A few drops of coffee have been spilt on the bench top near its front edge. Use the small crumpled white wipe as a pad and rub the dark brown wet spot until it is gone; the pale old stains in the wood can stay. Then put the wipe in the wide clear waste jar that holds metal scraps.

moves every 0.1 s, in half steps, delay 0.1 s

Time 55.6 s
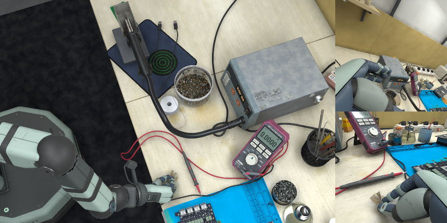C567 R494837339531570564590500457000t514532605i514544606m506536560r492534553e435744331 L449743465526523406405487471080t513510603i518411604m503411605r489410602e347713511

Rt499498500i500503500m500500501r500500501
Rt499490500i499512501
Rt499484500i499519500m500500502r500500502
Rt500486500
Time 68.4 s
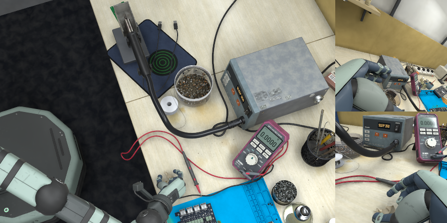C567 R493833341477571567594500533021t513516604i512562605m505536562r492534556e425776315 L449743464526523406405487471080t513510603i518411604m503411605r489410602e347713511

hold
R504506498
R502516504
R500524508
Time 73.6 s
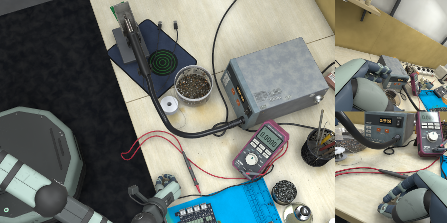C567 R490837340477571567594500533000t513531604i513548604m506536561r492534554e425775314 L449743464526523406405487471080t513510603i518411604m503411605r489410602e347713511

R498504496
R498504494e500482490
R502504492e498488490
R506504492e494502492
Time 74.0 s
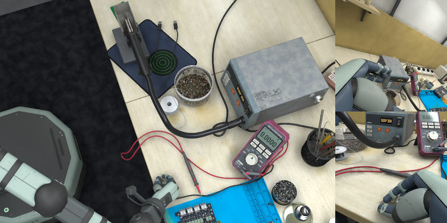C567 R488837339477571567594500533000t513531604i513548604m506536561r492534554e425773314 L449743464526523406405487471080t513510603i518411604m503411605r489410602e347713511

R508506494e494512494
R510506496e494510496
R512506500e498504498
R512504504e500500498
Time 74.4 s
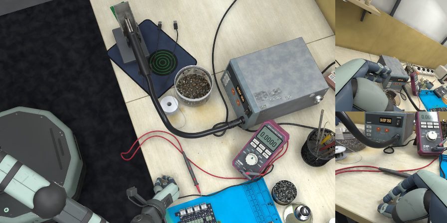C567 R489837339477571567594500533000t513531604i513548604m506536561r492534554e424775313 L449743464526523406405487471080t513510603i518411604m503411605r489410602e347713511

R508504506
R504504506
R502504504
R500504502
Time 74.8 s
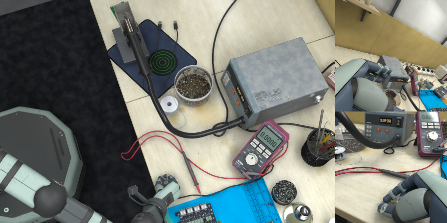C567 R489837340477571567594500533000t513531604i513548604m506536561r492534554e425774314 L449743464526523406405487471080t513510603i518411604m503411605r489410602e347713511

R500506498
R502504494
R504504494
R508504494
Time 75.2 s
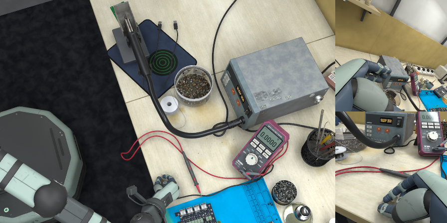C567 R489837339477571567594500533000t513531604i513548604m506536561r492534554e425773313 L449743464526523406405487471080t513510603i518411604m503411605r489410602e347713511

R510506496
R512506498
hold
hold
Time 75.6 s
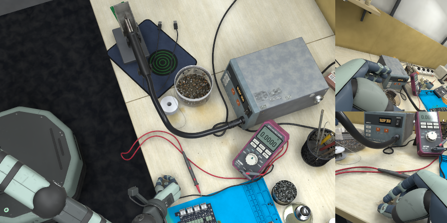C567 R490837339477571567594500533000t513531604i513548604m506536561r492534554e424775313 L449743464526523406405487471080t513510603i518411604m503411605r489410602e347713511

hold
Rt500502500i500500501m500500501r500500501
Rt500504500i500498501
R506504502i500497501
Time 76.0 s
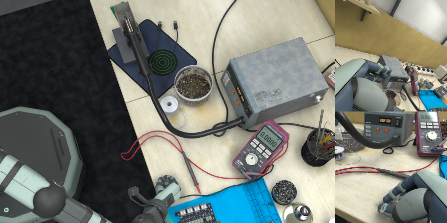C567 R490837339477571567594500533000t513532604i513548605m506536562r492534555e424776313 L449743464526523406405487471080t513510603i518411604m503411605r489410602e347713511

Rt500504500i501495500
R504504500t500504500i501494499
Rt500504500i501494498
Rt500505500i501494499
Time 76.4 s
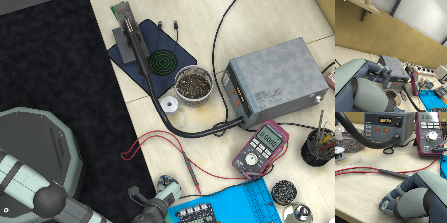C567 R490837339477571567594500533000t513535605i514544606m506536562r492534555e424775314 L449743464526523406405487471080t513510603i518411604m503411605r489410602e347713511

Rt500506499
hold
hold
hold
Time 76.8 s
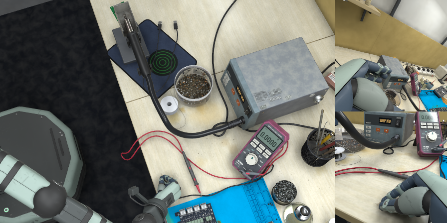C567 R490837339477571567594500533000t512536606i514545606m506537562r492534555e424775314 L449743464526523406405487471080t513510603i518411604m503411605r489410602e347713511

hold
R504506498
hold
hold
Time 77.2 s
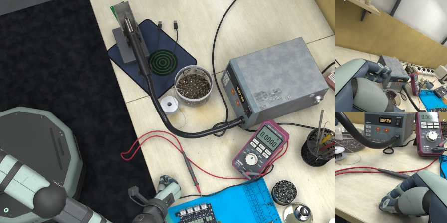C567 R490837339477571567594500533000t512536605i514545606m506537562r492534555e424775313 L449743464526523406405487471080t513510603i518411604m503411605r489410602e347713511

Rt500507498i500496499
R506502498m500500499r500500499
R506498498m500500498
R506492504502502500500
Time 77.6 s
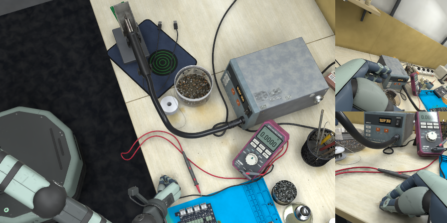C567 R490836339477571567594500533000t512537605i514546606m505537561r492534554e424775313 L449743464526523406405487471080t513510603i518411604m503411605r489410602e347713511

R508486510504508502500r500500499
R514478512504516502500
R518476514504524502500
R522478520504528500500
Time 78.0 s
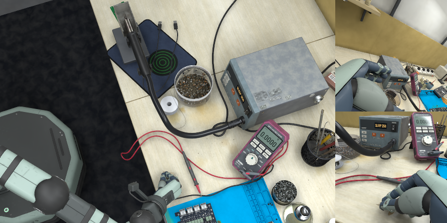C567 R491832341482569570597500525000t512537605i514546606m505537560r492534554e427767314 L449743464526523406405487471080t513510603i518411604m503411605r489410602e347713511

R520484524502530500500
R516490522502524502500t501505499
R508496512500514502500
hold
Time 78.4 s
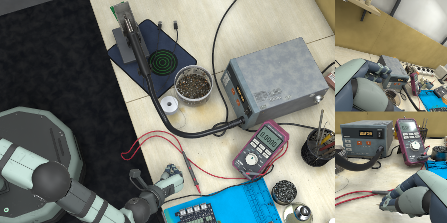C567 R495829346496567574600500506000t512536605i514545606m505537560r492534553e431751318 L449743465526523406405487471080t513510603i518411604m503411605r489410602e347713511

R504504502500500500500
R504506502
hold
R502504500
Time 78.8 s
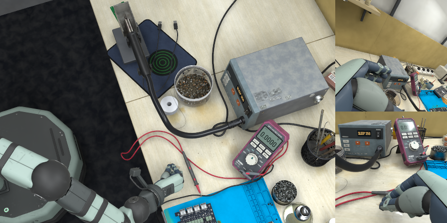C567 R495829346496567574600500506000t512537605i514545606m505537560r492534553e431751318 L449743464526523406405487471080t513510603i518411604m503411605r489410602e347713511

hold
hold
R500502502
hold
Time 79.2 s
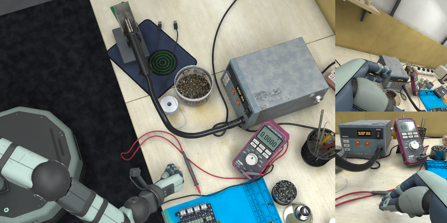C567 R495829346496567574600500506000t512537605i514545606m505537560r492534553e431751318 L449743464526523406405487471080t513510603i518411604m503411605r489410602e347713511

hold
hold
R490516490498500500500
R476528478496500500500
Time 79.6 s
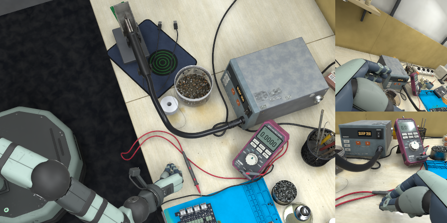C567 R494829345496567574600500506000t512537605i514545606m505537560r492534553e431751318 L449743465526523406405487471080t513510603i518411604m503411605r489410602e347713511

R472534474494500500500
R478532480492500500500
R486530488494500500500
R494526494
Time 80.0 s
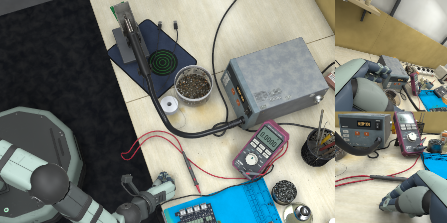C567 R489835341496570571600500506000t512537605i514545606m505537560r492534553e431752317 L449743464526523406405487471080t513510603i518411604m503411605r489410602e347713511

R498516498
R500506498
R500504496
R502504496
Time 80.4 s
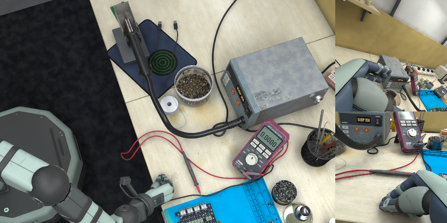C567 R488837340496571571600500506000t512537605i514545606m505537560r492534553e430754317 L449743464526523406405487471080t513510603i518411604m503411605r489410602e347713511

R504504496
R506504498
R506504500
R506502502
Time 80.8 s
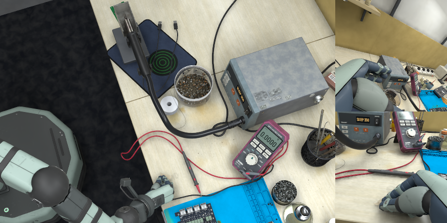C567 R488837339496571571600500506000t512537605i514545606m505537560r492534553e430754316 L449743464526523406405487471080t513510603i518411604m503411605r489410602e347713511

R506502504
R504504506
R500504506
R496504504
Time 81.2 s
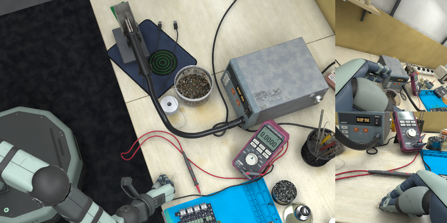C567 R489837340496571571600500506000t512537605i514545606m505537560r492534553e430754316 L449743464526523406405487471080t513510603i518411604m503411605r489410602e347713511

hold
R498504500
R500504496
R502502494
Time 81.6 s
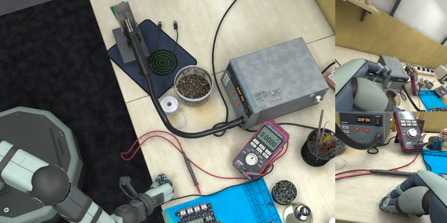C567 R488837340496571571600500506000t512537605i514545606m505537560r492534553e430753317 L449743464526523406405487471080t513510603i518411604m503411605r489410602e347713511

R506502496
R508504498
R508506500
R508504502
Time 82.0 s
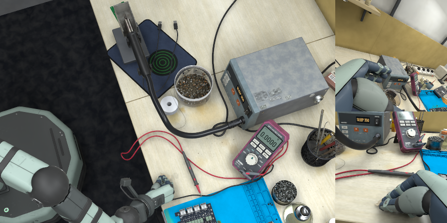C567 R489837339496571571600500506000t512537605i514545606m505537560r492534553e430754316 L449743464526523406405487471080t513510603i518411604m503411605r489410602e347713511

R506502506
R504502506
R500504506
R498504504
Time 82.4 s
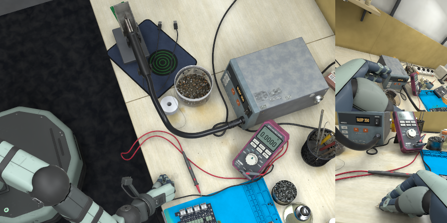C567 R489837340496571571600500506000t512537605i514545606m505537560r492534553e430754317 L449743465526523406405487471080t513510603i518411604m503411605r489410602e347713511

R498504502
R498504498
R498504496
R500504494
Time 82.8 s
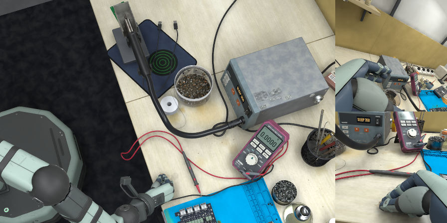C567 R488837340496571571600500506000t512537605i514545606m505537560r492534553e430754316 L449743464526523406405487471080t513510603i518411604m503411605r489410602e347713511

R504504496
R506504498
R508504500
R508502502
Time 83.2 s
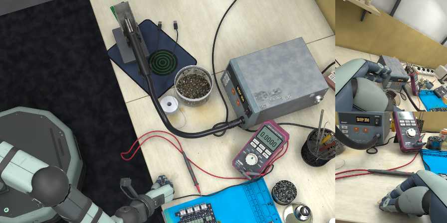C567 R488837339496571571600500506000t512537605i514545606m505537560r492534553e430754316 L449743464526523406405487471080t513510603i518411604m503411605r489410602e347713511

R506502504
R502502506
hold
R502504502
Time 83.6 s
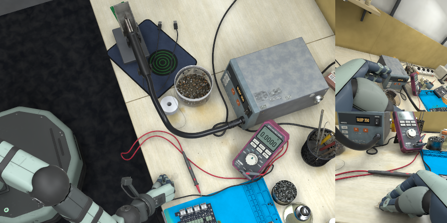C567 R489837340496571571600500506000t512537605i514545606m505537560r492534553e430754316 L449743464526523406405487471080t513510603i518411604m503411605r489410602e347713511

hold
hold
R502496502
R504486502
